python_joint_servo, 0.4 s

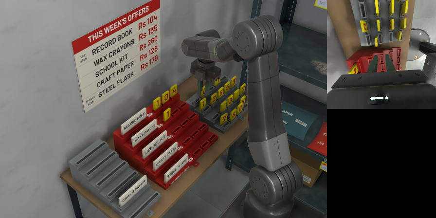R joints 22 32 83 0 65 -112, 492 -245 182, 0 0 -100, -100 1 0, 22. Torso joints 433. Base. Camera -133 760 1129, 48 -58 -67, -77 -64 0
arm.servo_j([0.386, 0.561, 1.447, 0.005, 1.134, -1.952])
arm.gripper.move(0.022)
torso.move(0.433)
base.move(0.000, 0.000, 0.000)

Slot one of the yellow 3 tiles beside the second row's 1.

arm.servo_j([0.561, 0.640, 1.408, -0.001, 1.093, -2.125])
